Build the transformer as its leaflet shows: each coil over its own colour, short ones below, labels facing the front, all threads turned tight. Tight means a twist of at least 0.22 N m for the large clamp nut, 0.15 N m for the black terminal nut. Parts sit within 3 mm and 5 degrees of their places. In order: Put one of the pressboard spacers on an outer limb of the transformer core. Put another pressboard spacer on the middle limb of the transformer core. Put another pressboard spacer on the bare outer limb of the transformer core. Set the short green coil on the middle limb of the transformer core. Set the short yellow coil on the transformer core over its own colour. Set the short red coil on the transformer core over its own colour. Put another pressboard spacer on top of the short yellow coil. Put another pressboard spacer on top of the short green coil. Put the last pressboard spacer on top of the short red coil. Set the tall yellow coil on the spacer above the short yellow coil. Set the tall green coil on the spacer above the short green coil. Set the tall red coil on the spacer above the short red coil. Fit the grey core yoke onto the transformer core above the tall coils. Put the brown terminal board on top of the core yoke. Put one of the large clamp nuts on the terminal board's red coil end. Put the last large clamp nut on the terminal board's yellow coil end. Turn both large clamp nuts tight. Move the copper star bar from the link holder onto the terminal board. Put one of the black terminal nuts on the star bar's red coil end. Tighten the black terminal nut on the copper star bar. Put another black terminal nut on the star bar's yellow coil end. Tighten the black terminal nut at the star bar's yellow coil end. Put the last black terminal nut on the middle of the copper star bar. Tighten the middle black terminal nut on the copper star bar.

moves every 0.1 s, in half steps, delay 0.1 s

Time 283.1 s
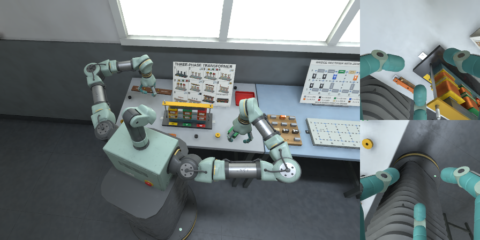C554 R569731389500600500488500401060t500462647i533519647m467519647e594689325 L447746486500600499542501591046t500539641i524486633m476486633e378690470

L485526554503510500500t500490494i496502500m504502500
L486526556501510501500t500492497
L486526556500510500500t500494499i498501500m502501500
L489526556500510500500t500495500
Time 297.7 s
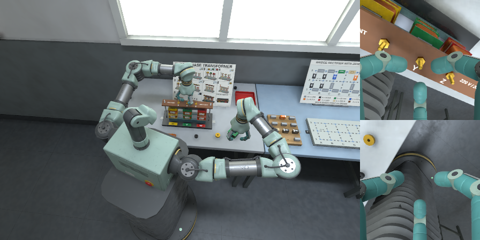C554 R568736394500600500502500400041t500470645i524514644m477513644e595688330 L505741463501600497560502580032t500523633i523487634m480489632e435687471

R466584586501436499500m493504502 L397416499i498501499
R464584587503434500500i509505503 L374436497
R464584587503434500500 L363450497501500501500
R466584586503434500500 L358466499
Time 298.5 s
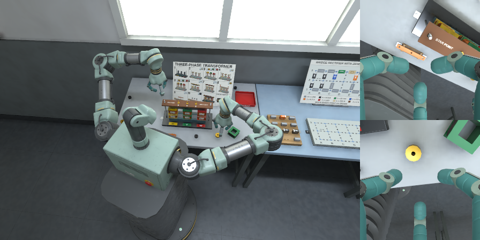C554 R556768425500600499574500433052t500466647i530517647m471517646e592696366 L463720463501600499560500580031t500523633i520488633m480489632e393675469

L357516506
L360524506501500501500
L363530508
L366534508
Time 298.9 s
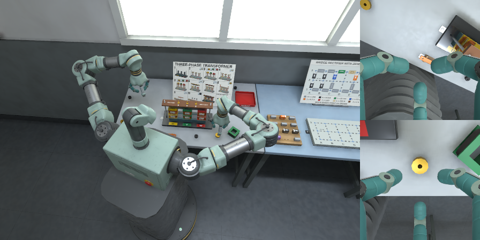C554 R554771428501600500580499440052t500466647i530517647m470517646e591697370 L436723465501600500560499580031t500523633i520488633m480489632e367680462

L373532510500500503500
L395526506
L422518504
R501498499 L458510501
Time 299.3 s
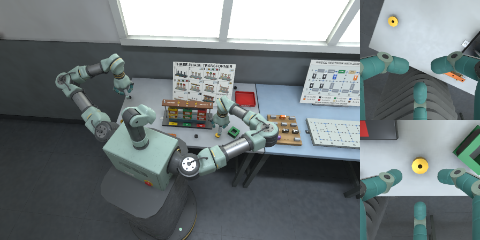C554 R554771429501600500580500440052t500466647i530517647m470517646e591697370 L412730467501600500560499580031t500523633i520488633m480489632e346689450

hold
hold
hold
hold
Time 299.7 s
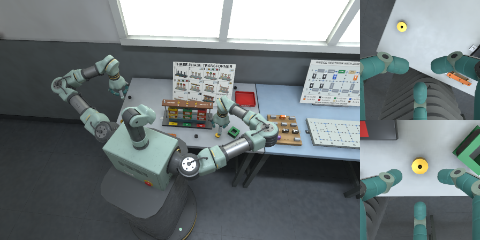C554 R554771429500600500580500440052t500466647i530517647m470517646e591697370 L407731467500600500560500580031t500523633i520488633m480489632e342692447

hold
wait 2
L503496497
hold
hold
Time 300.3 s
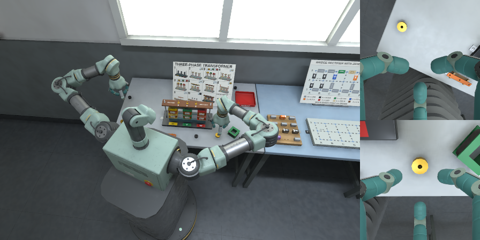C554 R554771429501600500580500440052t500466647i530517647m470517646e591697370 L407731467500600500560500580031t500523633i520488633m480489632e342692447

hold
Lm500500501
Lt500507505i506497505m494497506
Lt500522513i521488515m479488515
Lt500541515i536479515m464479515
Lt500545509i542475508m458475508
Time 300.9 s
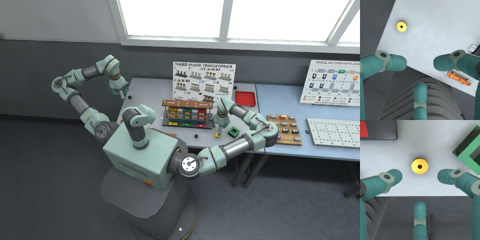C554 R554771429501600500580500440052t500466647i530517647m470517646e591697370 L407731467500600500560500580046t500531639i527485639m473485640e343691447

Lt500535501i529483501m471483501
Lt500520497i517490497m483490497
Li507496498
hold
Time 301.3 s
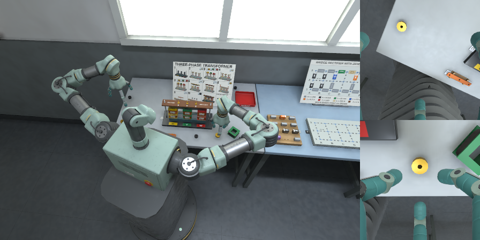C554 R554771429501600500580500440052t500466647i530517647m470517646e591697370 L407731467500600500560500580140t500579648i568461648m432461648e343691447

hold
R500524497 L498502496t500495501i497502500m503502500
R500552500 L497506497t500485500i490506500m510506500
R499576499 L496510496t500488500i490506500
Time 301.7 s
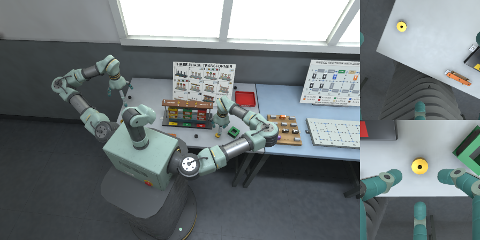C554 R554772429501600500580500440052t500466647i530517647m470517646e591698370 L407731467500600500560500580142t500581647i570459647m430460647e342692447

R501580499 L496514496t500491499i491505499m509505499
R500566497 L493518493t500495499i491505499m509505499
R500544497t500505500i496498500m503498500 L490520493t500496500i490506500m509505500
R499522499t500512500i489494500m510494500 L490524493t500495500i490506500m510506500
